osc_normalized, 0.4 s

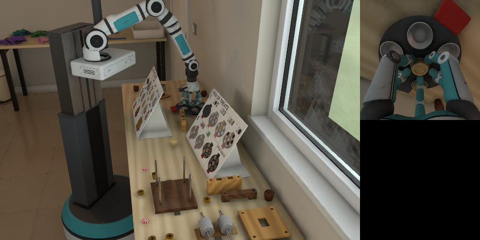R 455 370 894, 0 0 -100, -29 96 0, 44, tips 0 -30 146, 28 -9 146, 18 24 146, -17 24 146, -29 -10 147. Base. Camera 1236 -1414 1773, -39 80 -46, 90 43 0

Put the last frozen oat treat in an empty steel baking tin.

[0.037, -0.113, 0.223, 0.000, 0.000, 0.000, 0.34, 0.000, -0.026, 0.000, 0.028, -0.007, 0.000, 0.009, 0.013, 0.000, -0.019, 0.020, 0.000, -0.024, -0.005, 0.000, 0.000, 0.000, 0.000]
